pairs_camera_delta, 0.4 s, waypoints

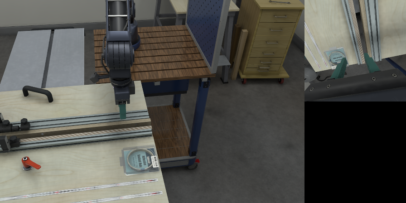R -106 29 1070, -3 75 66, -17 -65 74, 53. Camera 888, 3 -76 -65

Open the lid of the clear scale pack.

position x=-11 y=+156 z=-24 rotation rx=-0.4 ry=+0.0 rz=+0.0
